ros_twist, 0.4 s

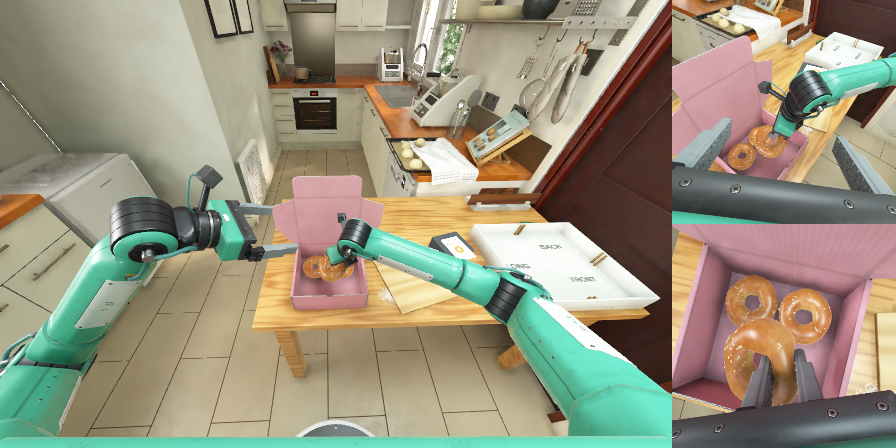R 612 -14 153, 36 16 -92, 43 -90 1, 22. L 475 121 431, 53 -69 -49, -82 -55 -12, 110. Base. Head 0 42. Camera 139 2 748, 74 0 -67, 0 -100 0

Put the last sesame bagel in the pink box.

right_twist: {linear: {x: 0.000, y: 0.013, z: -0.001}, angular: {x: 0.01, y: -0.02, z: 0.00}}
right_gripper: {position: 0.022}
left_twist: {linear: {x: 0.000, y: -0.001, z: 0.000}, angular: {x: 0.00, y: 0.00, z: 0.00}}
left_gripper: {position: 0.110}
cmd_vel: {linear: {x: 0.000, y: 0.000}, angular: {z: 0.000}}
head: {pan: 0.00, tilt: 0.00}
